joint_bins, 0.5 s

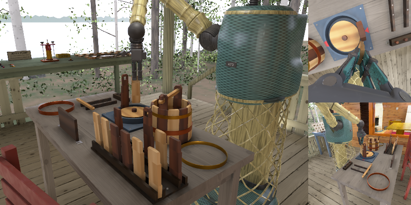R joints 156 45 13 129 -65 -54 83, 549 -334 984, -2 -2 -100, -60 -80 3, 11. Torso joints 623. Base. Camera 1326 687 1271, -63 -71 -32, -75 66 1

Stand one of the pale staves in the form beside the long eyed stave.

126 129 126 126 126 129 126 1 128 128 128 128
